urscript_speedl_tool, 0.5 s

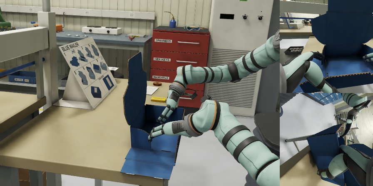R 103 429 1083, -50 86 9, -17 0 -99, 33, tips 12 17 105, 18 63 105, 4 63 105. L 114 396 853, 4 71 70, 100 -8 2, 81, tips 13 20 98, 19 -98 97, 2 -104 97. Base. Camera 1255, 1 29 96, 100 -4 0

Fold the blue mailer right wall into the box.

speedl(in_tool([-0.014, 0.006, -0.124, 0.08, 0.11, 0.19]), a=5) # right
rq_move(118) # right
set_thumb([0.000, -0.019, 0.001]) # right
set_index([0.000, 0.012, 0.001]) # right
set_middle([0.000, 0.011, 0.001]) # right
speedl(in_tool([-0.001, 0.002, 0.000, 0.00, 0.00, 0.00]), a=5) # left
rq_move(0) # left
set_thumb([0.002, 0.001, 0.000]) # left
set_index([0.000, 0.001, 0.002]) # left
set_middle([0.001, 0.010, 0.003]) # left
set_base([0.000, 0.000, 0.000])
